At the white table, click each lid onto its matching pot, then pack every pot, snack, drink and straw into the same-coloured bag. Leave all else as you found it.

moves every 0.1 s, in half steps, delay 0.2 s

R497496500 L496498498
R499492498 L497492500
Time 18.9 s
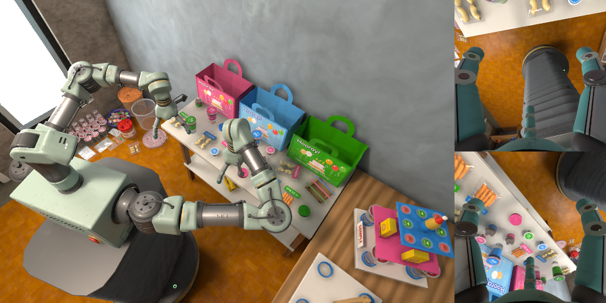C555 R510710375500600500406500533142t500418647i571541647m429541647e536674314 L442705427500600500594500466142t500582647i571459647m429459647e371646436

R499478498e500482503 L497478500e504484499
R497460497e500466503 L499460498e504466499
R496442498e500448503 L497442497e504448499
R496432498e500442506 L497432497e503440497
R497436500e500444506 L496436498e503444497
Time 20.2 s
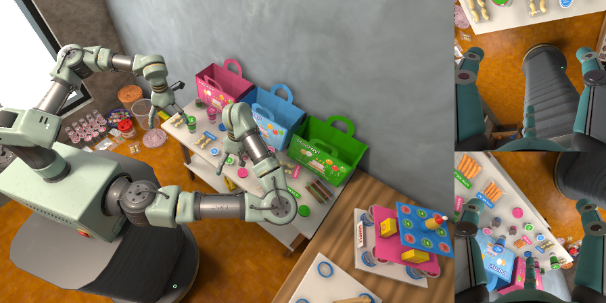C555 R510693375500600500406500533142t500418647i571541647m429541647e536657314 L442689427500600500594500466142t500582647i571459647m429459647e372630436

R503486497502484496500 L473494497503488497500t500496500i496502500m504502500
R511476498503464495500 L449490494505474496500t500488500i489506500m511506500
R520466496505444490500 L417488490508458493500t500488500i490506500m510506500
R524458494505430488500 L396484488508446491500t500490500i491506500m509506500
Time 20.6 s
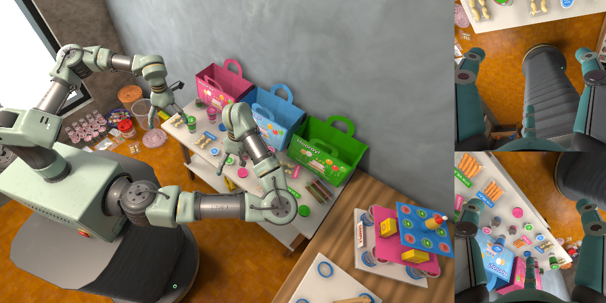C555 R511693375501600500404501530142t500418647i571541647m429541647e536657314 L440688427500600501595500469142t500579647i568460647m432460647e371630436

R527456495504422486500 L385484487509438489500t500494500i491506500m509506500
R529454496502418485500 L379484487508436488500t500495500i490506500m510505500
R530454495501418483500 L382486487506436489500t500495500i490505500m510505500
R532454494501418483500 L387486487505440488500t500494500i490505500m510505500
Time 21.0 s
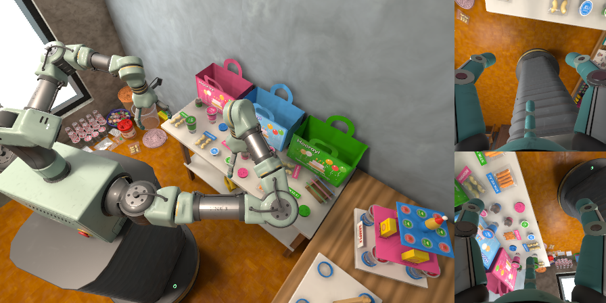C555 R515686375506600504401507491142t500418647i571541647m429541647e535654312 L424686425505600506600495499113t500566647i555468647m445469647e355630440

R532454494498420483500 L402486488504446489500t500492500i490505500m510506500
R530454495497420481500 L414488490504454489500t500492500i490506500m510506500
R530454495496420480500 L430490493503462492500t500491500i491506500m509506500
R530454495494418478500 L444492494502472493500t500492500i496503500m504503500
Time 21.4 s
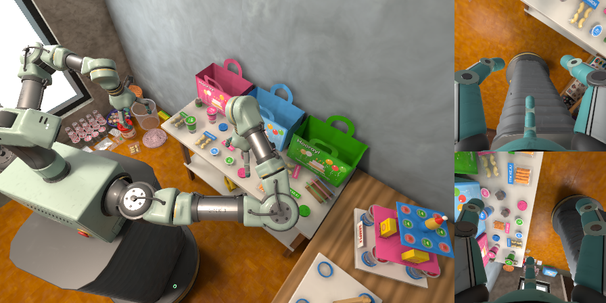C555 R521679374513599509416515448142t500418647i571541647m429541647e535651309 L406684424509599512594487531089t500558647i543475647m457475647e337631441

R530454495494420478500 L466494495502482496500t500492500i496502500m504502500
R530454495493422477500e495474486 L483496496t500490500
R527458495491428478500e495474488 L493498498t500494499i489506498m511506498
R524462497493436480500e496480490 Lt500498500i499500500m501500500
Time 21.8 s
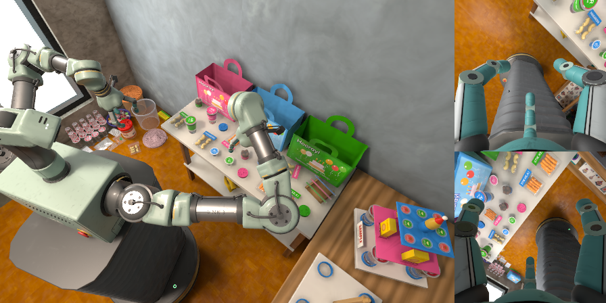C555 R527672374519597513450521416142t500418647i571541647m429541647e535648307 L398683424511598514587483546072t500547647i537479647m463479647e326631440

R519470497494448484500e498488494 Lt500498500
R513476497494460487500e499492496
R506484498e499492498 Li502499500m498499500
hold
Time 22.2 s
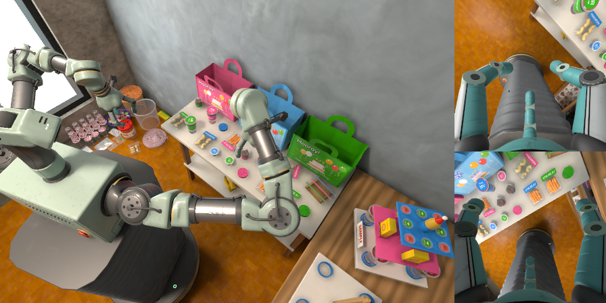C555 R531667373524596517485521403142t500418647i571541647m429541647e534644305 L398683424511598515587483546065t500542647i534480647m466480647e326631440

R499494498
hold
hold
hold
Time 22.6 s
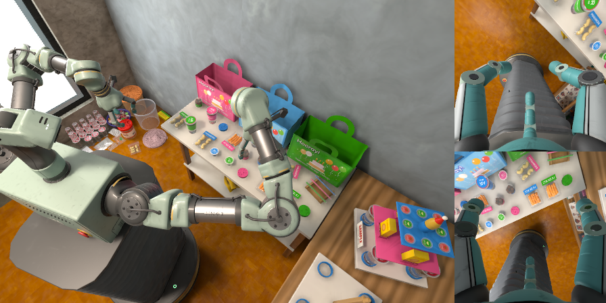C555 R532666373526595517492519402142t500418647i571541647m429541647e534643304 L398684424511598515587483546066t500541647i535479647m465479647e326632440

hold
R496496498
R495494497 L495496497
R495494497500498500500
R495494497
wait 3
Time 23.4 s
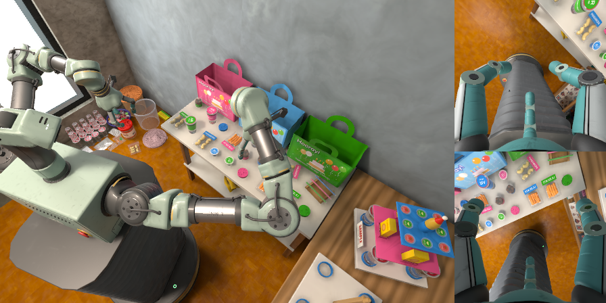C555 R532665373525595517493519402142t500418647i571541647m429541647e534643304 L397683423511598515587483546066t500541647i535479647m465479647e326631440

B501499499
B504493494
B509485486
L504498499 B515475477
B520466470
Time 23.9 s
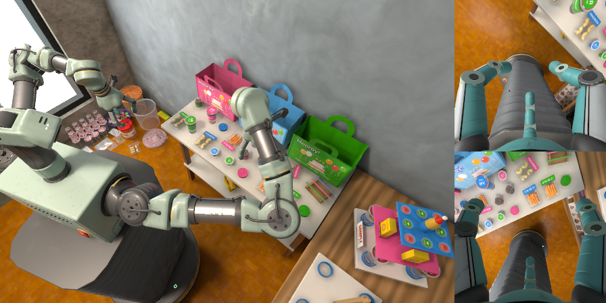C555 R534664371526595517491519402142t500418647i571541647m429541647e536643302 L401683424512598514588483545066t500541647i535479647m465479647e331631442

B524458463
B527451457
B529446452
L498496494500500500500 B531442448
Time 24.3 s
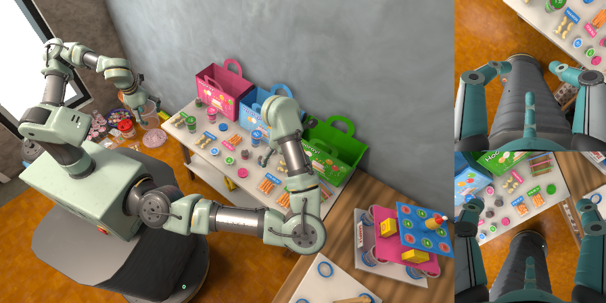C555 R555665361527595514483519403142t500418647i571541647m429541647e547643294 L427683426513598513592483537066t500541647i535479647m465479647e353631448

B533440446
B533439446
B533440447
B532442448
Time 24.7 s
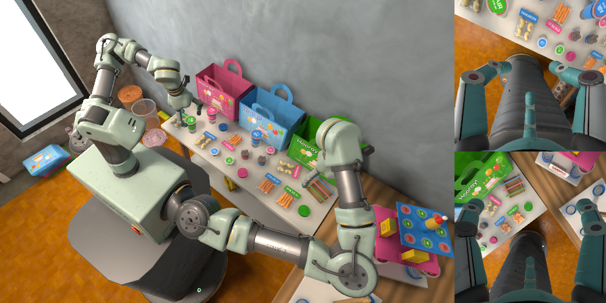C555 R586665339529595510468519407142t500418647i571541647m429541647e568643274 L469683422514598511596483522066t500541647i535479647m465479647e398631456

B530446451
B527451456
B523458463
B519466469
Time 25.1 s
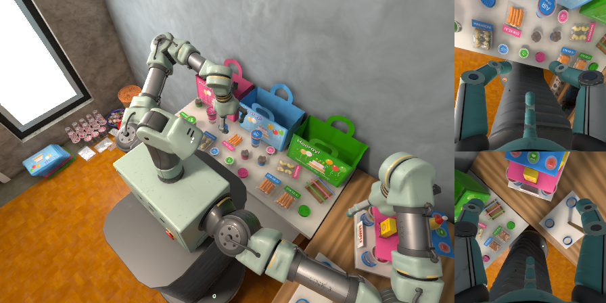C555 R614666313530595506455519413142t500418647i571541647m429541647e586643251 L510683412515598509598484508066t500541647i535479647m465479647e445631456

B515474477
B510483485
B504493493
hold
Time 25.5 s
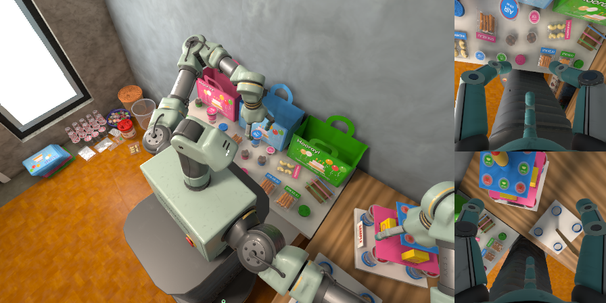C555 R627665296530595503448519417142t500418647i571541647m429541647e595643236 L532683404516598508599484499066t500541647i535479647m465479647e474631453

hold
hold
hold
hold
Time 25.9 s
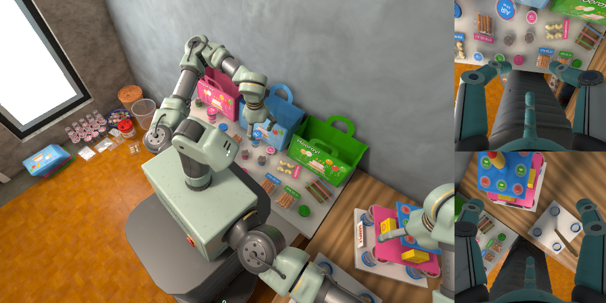C555 R626664296531595503447519417142t500418647i571541647m429541647e596643234 L532683404517598507599483499066t500541647i535479647m465479647e477631453

L502498499
hold
hold
L487528498498500501500
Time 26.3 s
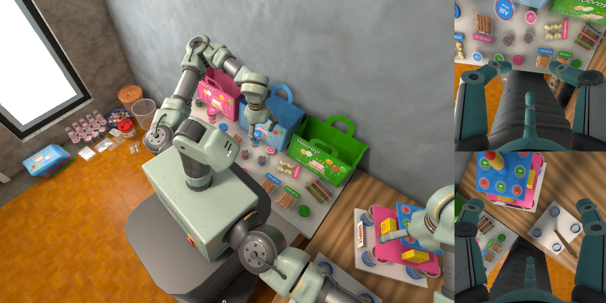C555 R628665295530595503447519417142t500418647i571541647m429541647e596643234 L534683403516598507599484499066t500541647i535479647m465479647e479631452

L483562493497500505500
R499498498 L476602491497502508500
L472626490495502510500
L465640488494502511500
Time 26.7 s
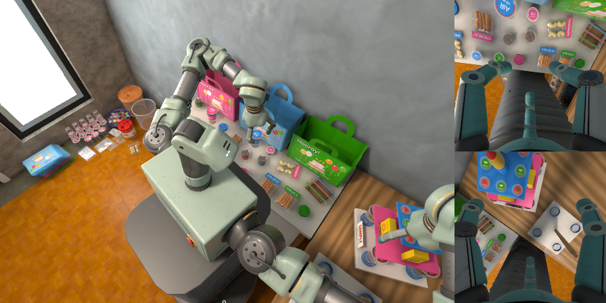C555 R627665295531595503447519417142t500418647i571541647m429541647e596643234 L532689403515599506599485499066t500541647i535479647m465479647e479634453

L464646486494500511500
L464644486495500512500
L464642486496502511500
L470628487495502510500
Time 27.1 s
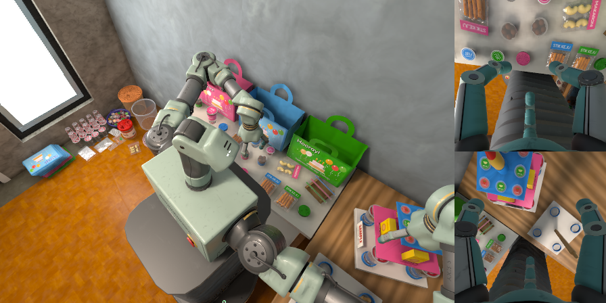C555 R627665295530595503447519417142t500418647i571541647m429541647e596643234 L527712401508600503600492499066t500541647i535479647m465479647e480649456

L471614488497502508500
L476590491495500507500
L481568493
L489540496
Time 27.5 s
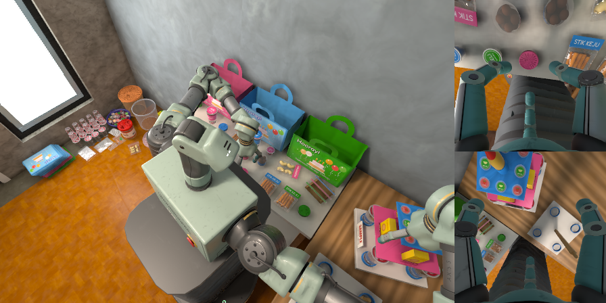C555 R627665295530595503447519417142t500418647i571541647m429541647e596643234 L522734399502600501600498498066t500541647i535479647m465479647e481664456

L493520498
L497504500500500500500
L497500500
hold
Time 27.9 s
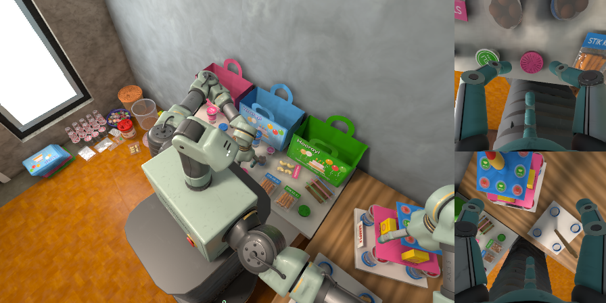C555 R627665295530595503447519417142t500418647i571541647m429541647e596643234 L520741399501600500600499498066t500541647i535479647m465479647e480671455

hold
L499522498
L497548497
L497566497
L497568497
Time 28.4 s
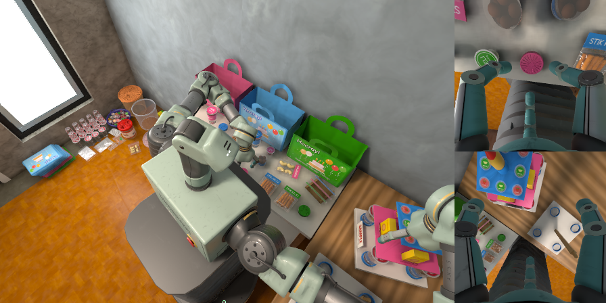C555 R627665295530595503447519417142t500418647i571541647m429541647e596643234 L521743399500600500600500498066t500541647i535479647m465479647e480671455

L499556498
L497542500t500495500i496502500m504502500
L497524500i496503500m504503500
L497512500t500495500i496503500m504503500
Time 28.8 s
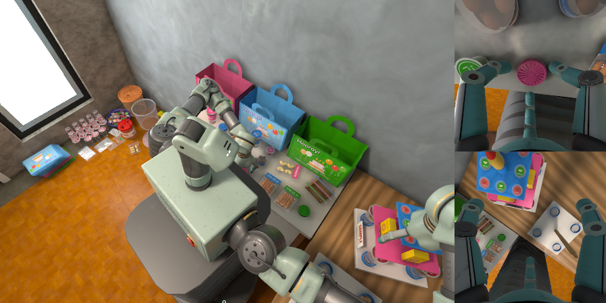C555 R627665295530595503447519417142t500418647i571541647m429541647e596643234 L521753398500600500600500498066t500541647i535479647m465479647e480679454

Lt500494500i495503500m505503500
Lt500494500
Lt500494500m505503500
Lt500494500i495503500m505503500
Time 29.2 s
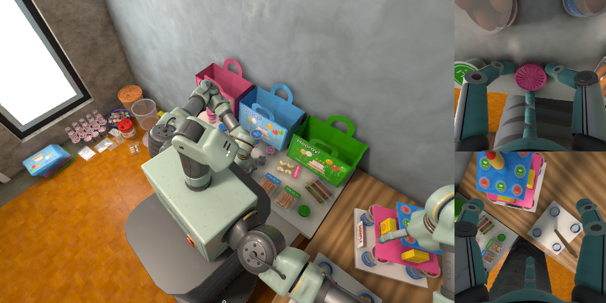C555 R627665295530595503447519417142t500418647i571541647m429541647e596643234 L520755398500600500600500498054t500534647i531482647m469482647e480681453

Lt500494500
Lt500494498i493504498m507504498
Lt500485493i480512491m520512491
Lt500476488i469518483m532519483
Lt500475487i467519481m534520480
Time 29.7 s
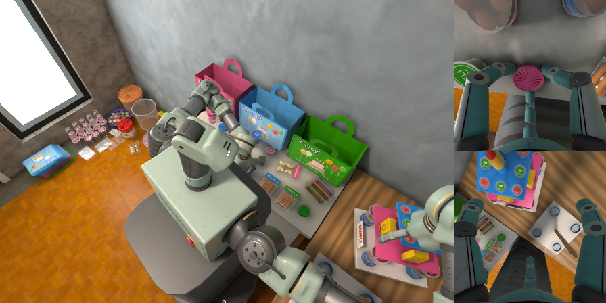C555 R627665295530595503447519417142t500418647i571541647m429541647e596643234 L520755398500600500600500498048t500528647i529483647m471483647e480681453

Lt500476488m533519481
hold
Lm533518482
hold
